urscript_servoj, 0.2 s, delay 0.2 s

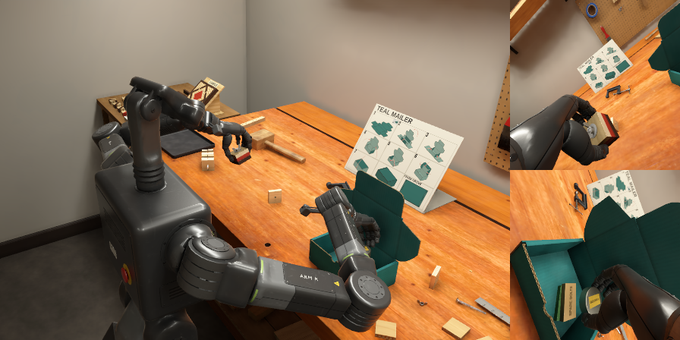R joints 68 30 -70 100 35 -82 32, 548 -111 106, 15 -32 -94, 90 43 0, 47, tips 15 15 125, 21 77 126, 4 77 126, -13 72 121, -28 73 109. L joints 36 81 -14 133 61 -74 47, 416 336 261, 26 0 -97, -97 -1 -26, 45, tips 15 -13 124, 21 -73 125, 4 -73 125, -12 -73 122, -28 -69 110. Torso joints 347. Base. Camera -292 -878 934, 47 75 -46, 85 -53 0
servoj([1.1883, 0.5211, -1.2217, 1.7479, 0.6057, -1.4375, 0.5520]) # right
rq_move(131) # right
set_thumb([0.015, 0.015, 0.125]) # right
set_index([0.021, 0.077, 0.126]) # right
set_middle([0.004, 0.077, 0.126]) # right
set_ring([-0.013, 0.072, 0.121]) # right
set_little([-0.028, 0.073, 0.109]) # right
servoj([0.6222, 1.4110, -0.2419, 2.3172, 1.0712, -1.2992, 0.8189]) # left
rq_move(134) # left
set_thumb([0.015, -0.013, 0.124]) # left
set_index([0.021, -0.073, 0.125]) # left
set_middle([0.004, -0.073, 0.125]) # left
set_ring([-0.012, -0.073, 0.122]) # left
set_little([-0.028, -0.069, 0.110]) # left
set_torso([0.347])
set_base([0.000, 0.000, 0.0000])

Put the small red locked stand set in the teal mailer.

servoj([1.1510, 0.5190, -1.2419, 1.7445, 0.5577, -1.4101, 0.5705]) # right
rq_move(170) # right
set_thumb([0.016, 0.028, 0.123]) # right
set_index([0.020, 0.068, 0.124]) # right
set_middle([0.005, 0.073, 0.125]) # right
set_ring([-0.013, 0.073, 0.121]) # right
servoj([0.6232, 1.4106, -0.2417, 2.3171, 1.0719, -1.3000, 0.8185]) # left
rq_move(174) # left
set_thumb([0.016, -0.035, 0.120]) # left
set_index([0.020, -0.061, 0.123]) # left
set_middle([0.004, -0.066, 0.123]) # left
set_ring([-0.012, -0.071, 0.121]) # left
